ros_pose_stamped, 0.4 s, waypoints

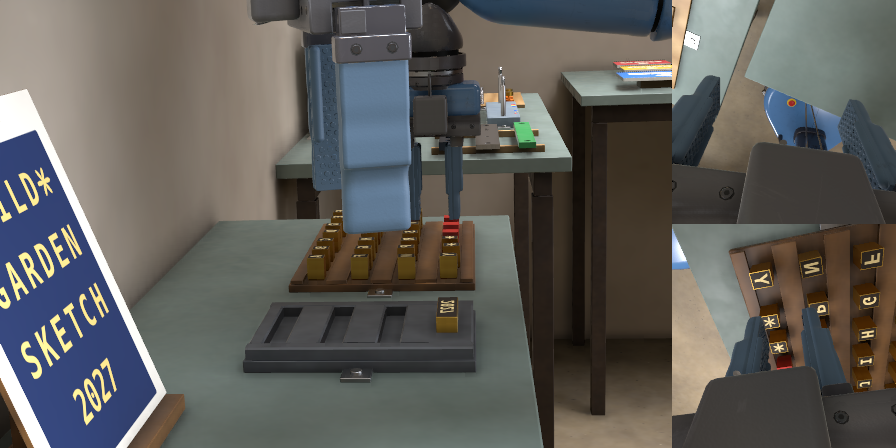R 385 -290 895, 0 0 -100, 97 -26 0, 28. L 550 265 1028, 0 0 -100, 0 -100 0, 94. Base. Camera 630 779 1125, -13 -97 -22, -99 14 -5
right_pose: {position: {x: 0.3849, y: -0.2899, z: 0.8945}, orientation: {x: -0.794, y: -0.608, z: 0.000, w: 0.001}}
right_gripper: {position: 0.0284}
left_pose: {position: {x: 0.5498, y: 0.2649, z: 1.0283}, orientation: {x: -1.000, y: 0.000, z: 0.000, w: 0.000}}
left_gripper: {position: 0.0940}
base: {forward: 0.0000, left: 0.0000, turn_left: 0.000}

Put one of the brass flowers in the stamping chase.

right_pose: {position: {x: 0.3697, y: -0.2891, z: 0.8730}, orientation: {x: -0.795, y: -0.606, z: 0.000, w: 0.001}}
left_pose: {position: {x: 0.5499, y: 0.2651, z: 1.0283}, orientation: {x: -1.000, y: 0.000, z: 0.000, w: 0.000}}
base: {forward: 0.0001, left: 0.0000, turn_left: 0.000}
